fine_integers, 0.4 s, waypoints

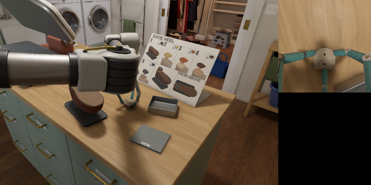R 654 -196 24, 0 0 -100, 77 -63 0, 51, tips 0 -32 199, 27 16 199, -28 16 199. Base. Camera 44 -702 543, 69 51 -51, 61 -79 4
65365,-19566,2428,28351,13439,-12,5119,0,-3191,19872,2739,1643,19874,-2775,1622,19887,0,0,0

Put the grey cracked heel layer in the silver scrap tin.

66342,-21440,5497,28277,13639,-29,3640,0,-1576,19513,737,347,19275,-811,456,19301,2,14,0
